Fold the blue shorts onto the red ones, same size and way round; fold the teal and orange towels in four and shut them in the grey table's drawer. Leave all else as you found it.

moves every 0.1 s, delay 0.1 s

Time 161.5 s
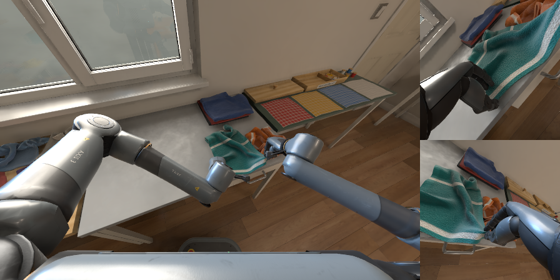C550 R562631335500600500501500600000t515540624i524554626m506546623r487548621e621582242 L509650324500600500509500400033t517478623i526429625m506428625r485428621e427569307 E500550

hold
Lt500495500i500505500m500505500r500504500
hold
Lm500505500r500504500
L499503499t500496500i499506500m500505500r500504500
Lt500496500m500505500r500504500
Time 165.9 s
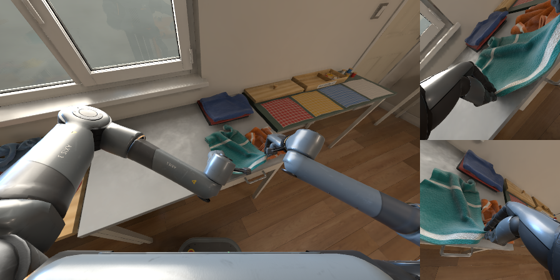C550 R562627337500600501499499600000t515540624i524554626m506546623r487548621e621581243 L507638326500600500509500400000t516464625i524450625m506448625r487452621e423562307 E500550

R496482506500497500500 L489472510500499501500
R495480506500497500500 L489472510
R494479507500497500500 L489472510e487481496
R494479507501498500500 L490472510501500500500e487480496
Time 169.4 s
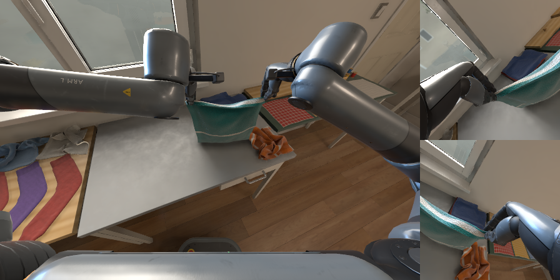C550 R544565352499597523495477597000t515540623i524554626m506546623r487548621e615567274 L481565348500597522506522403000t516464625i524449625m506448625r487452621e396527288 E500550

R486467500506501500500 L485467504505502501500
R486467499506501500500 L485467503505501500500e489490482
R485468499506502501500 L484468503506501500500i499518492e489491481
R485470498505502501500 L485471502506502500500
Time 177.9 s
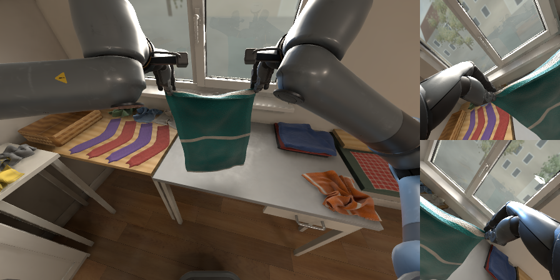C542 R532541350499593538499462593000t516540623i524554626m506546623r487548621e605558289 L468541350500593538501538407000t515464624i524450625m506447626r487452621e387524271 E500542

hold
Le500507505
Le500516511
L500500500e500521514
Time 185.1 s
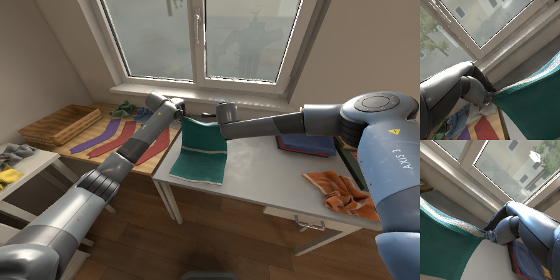C542 R519605399509594533525466591000t516540623i524554626m506546623r487548621e577542306 L458605415509594533476534409000t515464624i524450625m506447626r487452621e421591295 E500542

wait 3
R500504497 L499504497
R500509494499499500500 L499508493499499500500
R500513490 L499512487
R499515486498499500500 L499515483498499501500
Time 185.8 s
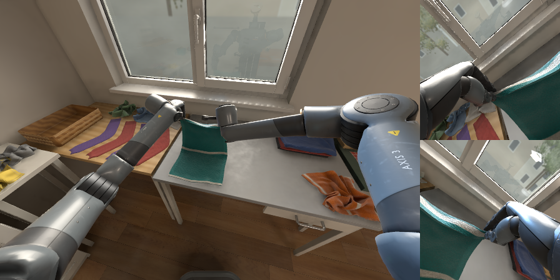C543 R519608397508594532524467591000t516540623i524554626m506546623r487548621e578543306 L458608413509594532476533409000t515464624i524450625m506447626r487452621e420593294 E500542

R498516483498499500500 L497516481498499501500
R498515482498499500500 L497514480498499500500
R497513481498499501500e505502498 L496513479498499500500
R496511479498500501500e504499498 L496512479498500500500
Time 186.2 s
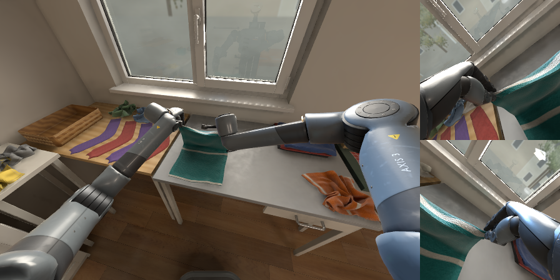C542 R518614390508595530522469592000t516540623i524554626m506546623r487548621e580545305 L457614406507595530477531408000t515464624i524450625m506447626r487452621e416599288 E500542

R496511478498500500500e502499499 L495511479498500501500
R495511479498500500500e503502499 L495511478497500501500
R496512479498500501500e503504499 L496512478
R496513480497499501500 L496512479498500500500
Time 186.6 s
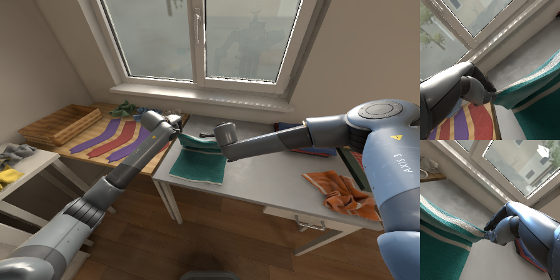C542 R517619381507596527523472593000t516540623i524554626m506546623r487548621e582545305 L455619396506596527477528407000t515464624i524450625m506447626r487452621e412603281 E500542

R496513481 L495513480498499500500
R496514481498500500500 L495514481498499500500
R495515481498500500500 L496515481497500500500
R496515481498500500500 L496515481497500501500
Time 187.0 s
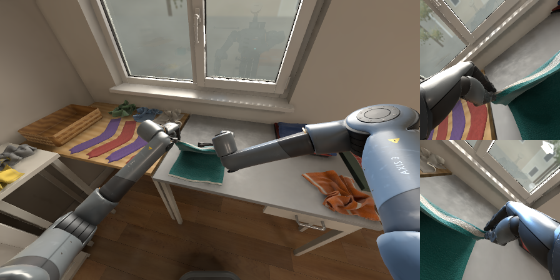C542 R514625371506597524522476594000t516540623i524554626m506546623r487548621e583547304 L453625386506597524478525406000t515464624i524450625m506447626r487452621e408608273 E500542

R496515481498499501500 L496516481
R496516482498499501500e498504501 L496516481498500500500
R497517482497500500500e498505502 L496516481497500500500
R496517484e497509502 L496517483
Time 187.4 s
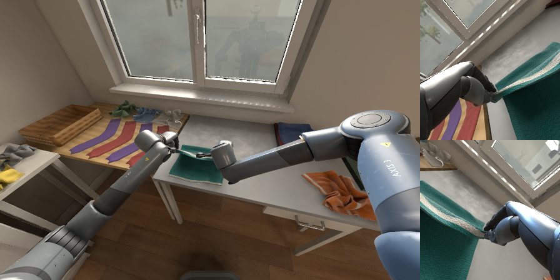C542 R513633363505598521522479595000t516540623i524554626m506546623r487548621e583551305 L451633377505598521478521405000t515464624i524450625m506447626r487452621e406611266 E500542

R496517485498500501500e498509501 L496517485498500501500
R497515487498500501500 L497514488498500501500
R498511490 L498511491498500500500
R498508493499500500500 L499509493
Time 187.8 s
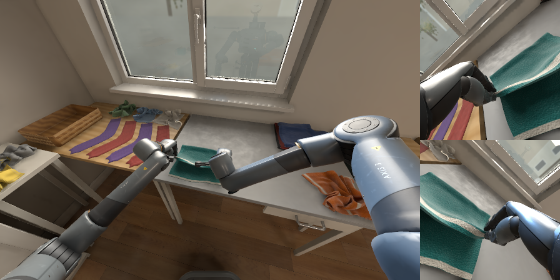C542 R511640357504598518522482596000t516540623i524554626m506546623r487548621e582554305 L449640371504598518478518404000t515464624i524450625m506447626r487452621e404613260 E500542

R499504496 L499504496
hold
R500500500 L500500500
hold
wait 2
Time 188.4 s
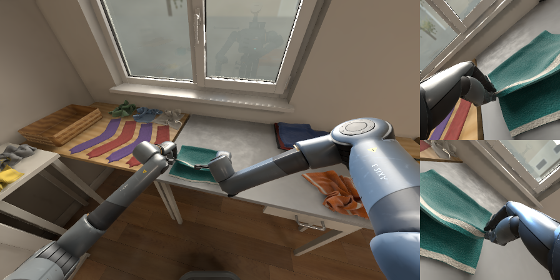C542 R511641355504598517522482596000t516540623i524554626m506546623r487548621e582556305 L449641370504598517478518404000t515464624i524450625m506447626r487452621e404613258 E500542

R500501499 L500501497
R501503497499499500500 L500503495499499501500
R501506495 L500505493
R502507494499499501500 L500507491498499500500
R501507494498499501500 L500508490498498500500
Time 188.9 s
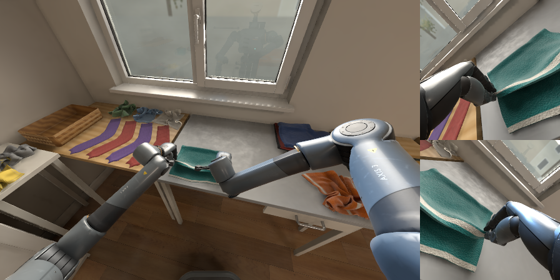C542 R511642354504599516521483596000t516540623i524554626m506546623r487548621e582556305 L449642368503599516479517404000t515464624i524450625m506447626r487452621e404614256 E500542

R501508494498499501500 L500508490
R501509493499498500500 L500508491499499501500
R501509493499499500500 L499508491
R500508494 L499509492499499500500
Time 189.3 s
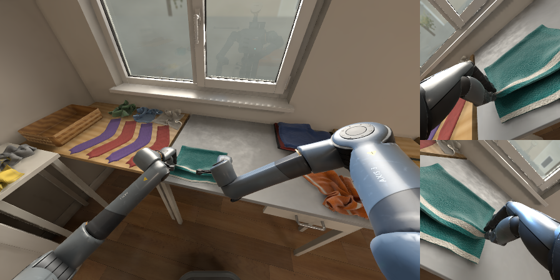C542 R512646351503599514519485597000t516540623i524554626m506546623r487548621e583558304 L449646363502599514481515403000t515464624i524450625m506447626r487452621e404615253 E500542

R500507495 L499508493
R500506496 L500506495
R500505497e498500501 L500504496
L500502498
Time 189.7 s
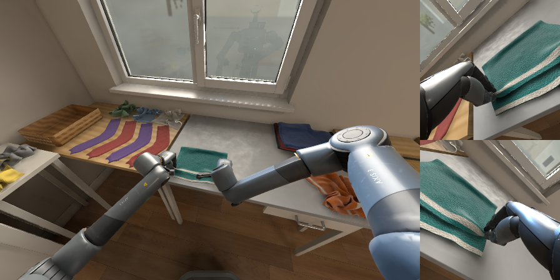C542 R512650349503599514519486597000t516540623i524554626m506546623r487548621e583560304 L449650360502599514482514403000t515464624i524450625m506447626r487452621e404616250 E500542

hold
hold
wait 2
R500500498500499500500t504522490i499485493m500498498r500502500 L500500499500501500500t504473489i499514494m500508496r500498501
R499499497t502506496i500499498m500510501r499511501 L499500498t503490495i500499499m500496498r499488501
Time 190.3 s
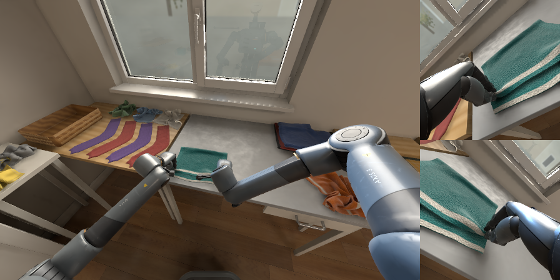C542 R512650349503599514519486597000t516540623i524554626m506546623r487548621e583560305 L449650360502599514482514403000t515464624i524450625m506447626r487452621e404616249 E500542

R499499497t501487500i501513499m500518502r498524502 L499499497t502509499i502483501m500487500r498475502
R499499497t501479501i502518500m500521502r498518500 L499499497t502516500i502479500m500482500r498477500
R499499496t502477502i502518499m500518501r499509499 L499499496t501520501i502479499m500483500
R500499496t501487500i501511499m500514500r499506499 L499499496t500511500i501489499m500490499
